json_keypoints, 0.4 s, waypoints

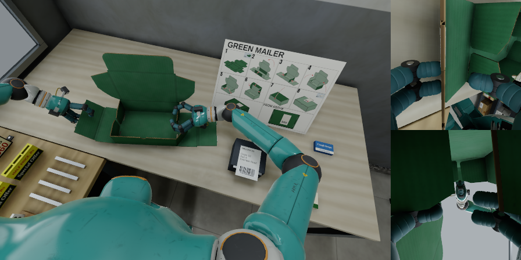R 479 -35 81, -4 97 -22, -100 -3 6, 30, tips 0 -22 128, 12 25 130, -12 24 130. L 459 286 69, 4 -70 -71, 3 -71 70, 26, tips 0 22 129, 12 -21 131, -12 -21 131. Base. Camera 99 -154 706, 47 3 -88, 8 -100 1
{"right": {"points": [483.8, -152.4, 107.2, 504.2, -34.8, 79.2, 454.2, -36.0, 82.2], "thumb": [0.0, -22.4, 127.8], "index": [11.5, 25.4, 130.5], "middle": [-11.5, 24.1, 130.3]}, "left": {"points": [454.2, 369.6, 154.5, 459.5, 269.1, 85.2, 458.1, 302.0, 52.7], "thumb": [0.0, 22.0, 129.1], "index": [11.5, -21.4, 130.8], "middle": [-11.5, -21.3, 130.8]}, "base": [0.0, 0.0, 0.000]}

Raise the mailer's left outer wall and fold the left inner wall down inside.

{"right": {"points": [482.3, -154.1, 90.0, 504.8, -36.2, 63.2, 451.5, -37.4, 66.8], "thumb": [0.0, -25.9, 129.0], "index": [11.5, 25.4, 130.4], "middle": [-11.5, 23.4, 129.8]}, "left": {"points": [446.5, 344.3, 195.9, 462.7, 237.6, 138.2, 461.4, 268.4, 101.1], "thumb": [0.0, 23.0, 129.2], "index": [11.5, -22.4, 130.9], "middle": [-11.5, -22.4, 130.8]}, "base": [-0.1, -0.1, 0.000]}
